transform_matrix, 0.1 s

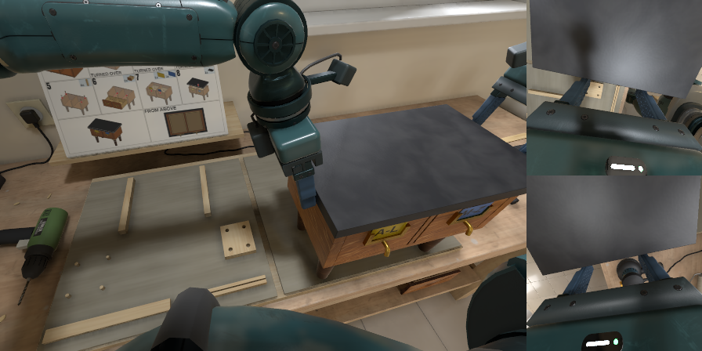R 350 -503 273, 1 20 -98, 100 0 1, 80. L 350 -133 273, 0 -24 -97, -100 0 0, 80. Base. Head -14 45. Camera 108 -20 540, 68 -17 -71, -24 -97 0
right matrix: 0.000 1.000 0.012 0.350 0.980 -0.003 0.199 -0.503 0.199 0.011 -0.980 0.273; gripper: 0.080
left matrix: 0.001 -1.000 0.004 0.350 -0.971 -0.002 -0.240 -0.133 0.240 -0.003 -0.971 0.273; gripper: 0.080
base: 0.000 0.000 0.000
head: -0.245 0.787

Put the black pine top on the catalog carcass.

right matrix: -0.009 1.000 0.011 0.350 0.977 0.006 0.211 -0.498 0.211 0.012 -0.977 0.272
left matrix: 0.000 -1.000 0.007 0.350 -0.966 -0.002 -0.257 -0.137 0.257 -0.006 -0.966 0.273
head: -0.244 0.787
